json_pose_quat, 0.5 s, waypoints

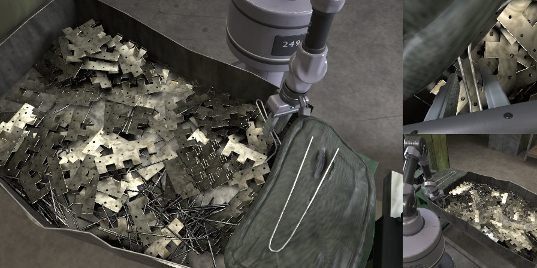R 404 -150 38, 8 -22 -97, 17 -96 23, 33. Camera 953 -524 1042, -50 14 -86, 25 97 1
{"arm": {"position": [0.404, -0.150, 0.038], "rotation": [0.115, 0.989, 0.092, 0.030], "gripper": 0.033}}

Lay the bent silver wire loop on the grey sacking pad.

{"arm": {"position": [0.406, -0.150, 0.037], "rotation": [0.114, 0.989, 0.092, 0.030], "gripper": 0.000}}
